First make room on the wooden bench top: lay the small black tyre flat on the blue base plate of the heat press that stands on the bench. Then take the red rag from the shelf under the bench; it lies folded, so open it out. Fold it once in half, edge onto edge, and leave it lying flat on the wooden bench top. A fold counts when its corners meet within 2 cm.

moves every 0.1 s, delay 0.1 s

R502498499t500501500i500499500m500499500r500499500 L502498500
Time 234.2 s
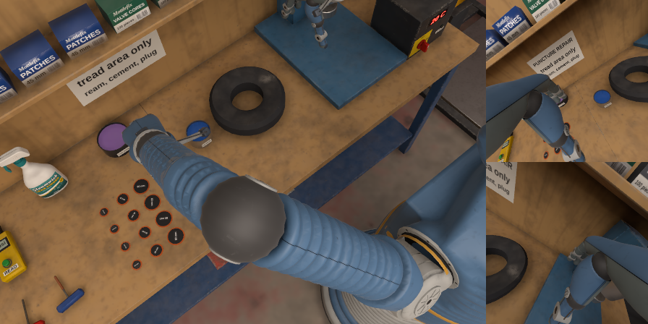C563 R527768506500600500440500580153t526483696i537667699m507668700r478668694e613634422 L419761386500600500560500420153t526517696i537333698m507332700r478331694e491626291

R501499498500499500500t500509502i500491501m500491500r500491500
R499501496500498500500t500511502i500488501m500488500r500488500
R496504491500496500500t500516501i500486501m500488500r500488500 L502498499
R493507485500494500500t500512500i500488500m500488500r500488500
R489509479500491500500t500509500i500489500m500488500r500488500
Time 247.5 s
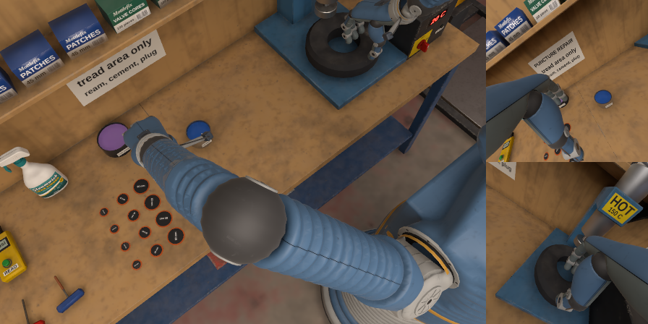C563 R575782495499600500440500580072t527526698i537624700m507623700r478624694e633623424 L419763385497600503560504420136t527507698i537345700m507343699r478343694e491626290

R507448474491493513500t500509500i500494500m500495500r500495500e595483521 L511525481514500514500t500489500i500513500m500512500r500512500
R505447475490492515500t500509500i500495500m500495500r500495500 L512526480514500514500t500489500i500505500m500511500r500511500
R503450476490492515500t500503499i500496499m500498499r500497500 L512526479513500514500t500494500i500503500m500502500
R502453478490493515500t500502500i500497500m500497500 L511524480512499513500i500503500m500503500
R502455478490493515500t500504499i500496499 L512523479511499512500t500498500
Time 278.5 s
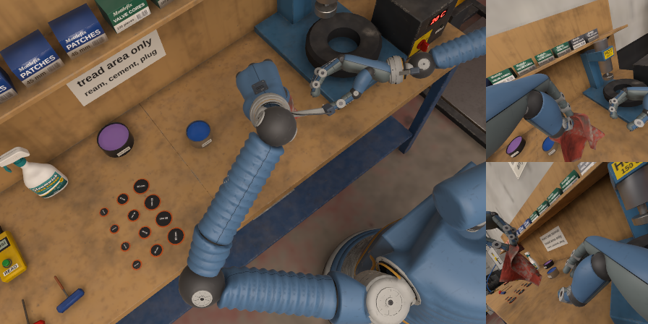C563 R540786445427541445433476570045t526539698i537610700m508610700r478611694e715743472 L498737414507595531536526410000t528439696i537414700m507415699r478419694e454745291

hold
hold
hold
hold
hold
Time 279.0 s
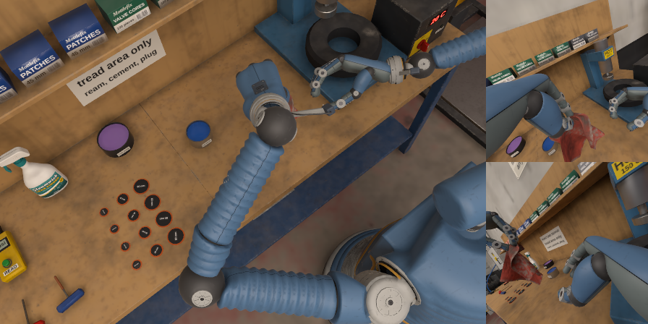C563 R540786445427541445433476570045t526539698i537610700m508610700r478611694e715743472 L498737414507595531536526410000t528439696i537414700m507415699r478419694e454745291

hold
hold
R499497498498501501500 L501496499500501500500
R496496495496501503500 L501492498500502500500
R491494490493502506500 L501485498500505500500
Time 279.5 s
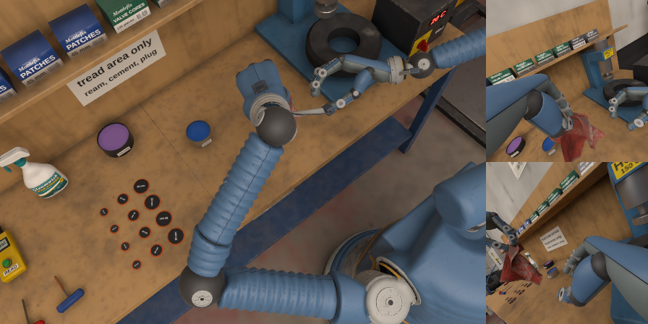C563 R540785445427539445434477571045t526539698i537610700m508610700r478612694e715744473 L498737414507595531535526410000t528439696i537414700m507415699r478419694e454745291

R486492486490503508500 L502479497500507500500e501497508
R481489482486505511500 L502472496500509500500e502495510
R478486478483506514500 L503468496500510500500e503493513
R476486476481506515500 L502465495500510500500e504491513
R476484475481507516500 L503464495500511500500
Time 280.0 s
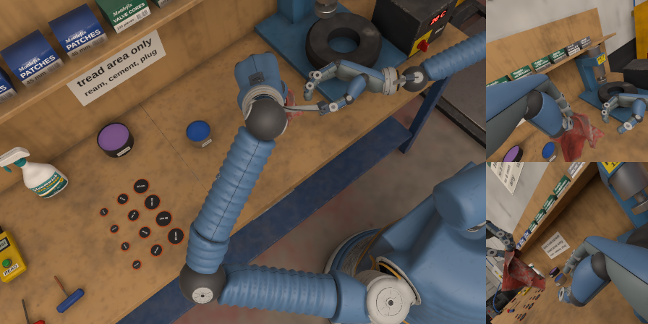C563 R532781439420521444441480578045t526539698i537610700m508610700r478612694e709753478 L499728413510595529525526407000t528439696i537414700m507415699r478419694e455743293

R475485475480506516500 L503464495501511500500e506485508
R474484474480506516500 L504464495501511500500e507482504
R474485474480506516500 L503464495501511500500
R474485473480506516500 L503464495501511500500
R474485473481506516500 L503464496501511500500
